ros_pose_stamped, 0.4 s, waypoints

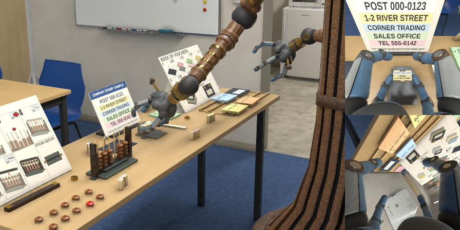R 481 -227 203, 80 11 -59, 57 14 81, 149, tips 0 -84 178, 84 0 179, 0 84 179, -84 0 179. L 591 514 66, 76 18 -62, 59 -59 55, 83, tips 0 51 178, 50 0 178, 1 -51 178, -51 1 178. Base. Camera -1059 2062 772, 66 -69 -29, -72 -69 -1
right_pose: {position: {x: 0.4807, y: -0.2267, z: 0.2026}, orientation: {x: 0.566, y: 0.688, z: 0.333, w: 0.310}}
right_gripper: {position: 0.1486}
right_thumb: {thumb_x: 0.0000, thumb_y: -0.0841, thumb_z: 0.1784}
right_index: {index_x: 0.0842, index_y: 0.0000, index_z: 0.1793}
right_middle: {middle_x: 0.0000, middle_y: 0.0841, middle_z: 0.1793}
right_ring: {ring_x: -0.0841, ring_y: 0.0000, ring_z: 0.1793}
left_pose: {position: {x: 0.5908, y: 0.5142, z: 0.0659}, orientation: {x: 0.786, y: 0.438, z: 0.419, w: 0.119}}
left_gripper: {position: 0.0826}
left_thumb: {thumb_x: 0.0000, thumb_y: 0.0511, thumb_z: 0.1781}
left_index: {index_x: 0.0501, index_y: 0.0000, index_z: 0.1779}
left_middle: {middle_x: 0.0010, middle_y: -0.0511, middle_z: 0.1781}
left_ring: {ring_x: -0.0515, ring_y: 0.0008, ring_z: 0.1780}
base: {forward: 0.0000, left: 0.0000, turn_left: 0.000}

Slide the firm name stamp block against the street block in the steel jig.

right_pose: {position: {x: 0.4807, y: -0.2266, z: 0.2026}, orientation: {x: 0.566, y: 0.688, z: 0.334, w: 0.309}}
right_gripper: {position: 0.1494}
right_thumb: {thumb_x: 0.0000, thumb_y: -0.0842, thumb_z: 0.1784}
right_index: {index_x: 0.0846, index_y: 0.0000, index_z: 0.1793}
right_middle: {middle_x: 0.0000, middle_y: 0.0845, middle_z: 0.1793}
right_ring: {ring_x: -0.0845, ring_y: 0.0000, ring_z: 0.1793}
left_pose: {position: {x: 0.5925, y: 0.5286, z: 0.1180}, orientation: {x: 0.782, y: 0.452, z: 0.413, w: 0.115}}
left_gripper: {position: 0.1063}
left_thumb: {thumb_x: 0.0000, thumb_y: 0.0628, thumb_z: 0.1787}
left_index: {index_x: 0.0629, index_y: 0.0000, index_z: 0.1784}
left_middle: {middle_x: 0.0004, middle_y: -0.0632, middle_z: 0.1786}
left_ring: {ring_x: -0.0633, ring_y: 0.0002, ring_z: 0.1785}
